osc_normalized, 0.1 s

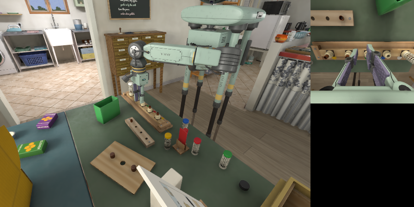R 658 -70 90, 1 0 -100, -19 -98 0, 23. Camera 1077 440 472, -61 -58 -53, -70 72 1

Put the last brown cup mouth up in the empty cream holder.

[0.125, 0.057, -0.024, 0.000, 0.000, 0.000, 0.59]
